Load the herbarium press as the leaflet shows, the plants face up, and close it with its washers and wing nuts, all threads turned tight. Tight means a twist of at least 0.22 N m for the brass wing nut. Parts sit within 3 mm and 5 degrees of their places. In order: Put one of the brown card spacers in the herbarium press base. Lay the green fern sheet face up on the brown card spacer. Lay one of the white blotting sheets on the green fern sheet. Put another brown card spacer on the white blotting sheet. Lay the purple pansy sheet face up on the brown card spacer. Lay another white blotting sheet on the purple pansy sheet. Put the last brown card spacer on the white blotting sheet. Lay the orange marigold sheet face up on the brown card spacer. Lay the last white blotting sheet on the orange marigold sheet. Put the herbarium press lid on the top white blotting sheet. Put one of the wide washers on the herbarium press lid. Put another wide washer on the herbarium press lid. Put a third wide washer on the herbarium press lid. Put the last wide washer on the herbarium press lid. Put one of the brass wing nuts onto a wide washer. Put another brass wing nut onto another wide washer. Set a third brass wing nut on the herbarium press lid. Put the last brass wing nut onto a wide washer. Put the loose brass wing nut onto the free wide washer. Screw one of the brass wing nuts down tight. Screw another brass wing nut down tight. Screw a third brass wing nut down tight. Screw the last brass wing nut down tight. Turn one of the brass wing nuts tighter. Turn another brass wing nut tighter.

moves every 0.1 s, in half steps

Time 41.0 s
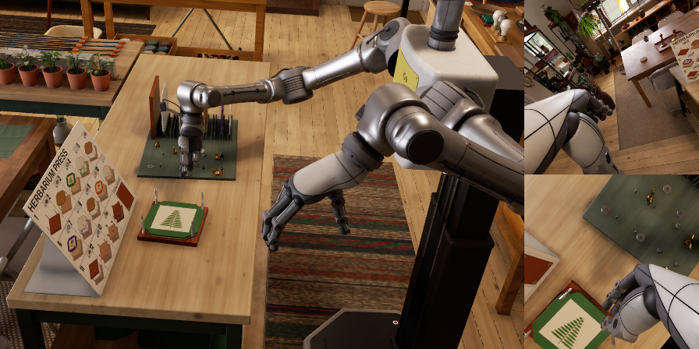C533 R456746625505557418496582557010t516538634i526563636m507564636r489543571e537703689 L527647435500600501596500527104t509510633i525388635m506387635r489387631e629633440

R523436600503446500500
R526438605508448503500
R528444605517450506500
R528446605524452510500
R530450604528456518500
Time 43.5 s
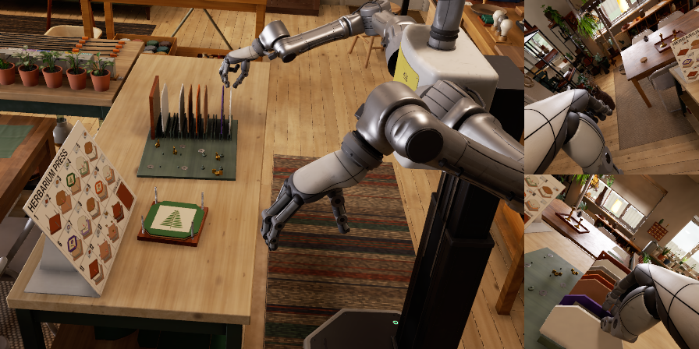C533 R485725731480598500402480497010t516538634i526564636m507564636r489543571e605664744 L527646435500600500596500527104t509510633i525388635m506387635r489387631e629633439

hold
R501502499
hold
R500506500
R500512500
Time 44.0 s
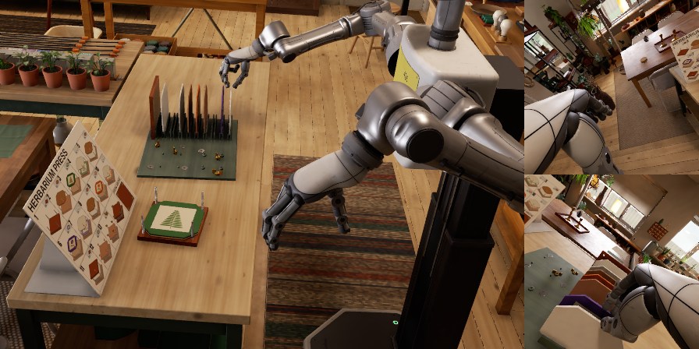C533 R485725731480598500402480497010t516538634i526564636m507564636r489543571e605665744 L527646435500600500596500527104t509510633i525388635m506387635r489387631e629633439

R501520499
R501530499
R500532500499502501500
R501526501
R503516500
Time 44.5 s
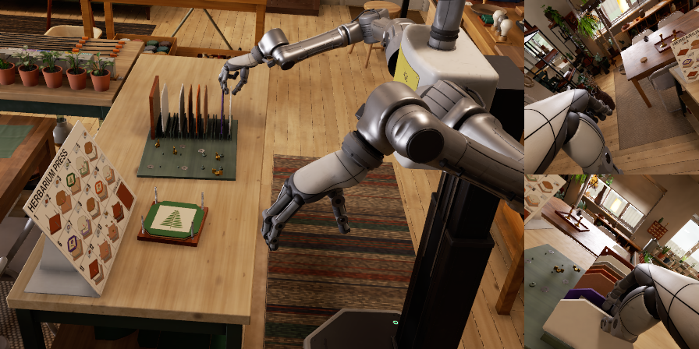C533 R484732730480598499402480498010t516538634i526564636m507564636r489543571e605671743 L527646435500600500596500527104t509510633i525388635m506387635r489387631e629633439

hold
R503502500
hold
hold
Rt500502501i500496500m500496500
Rt501504501i500495500m500494500
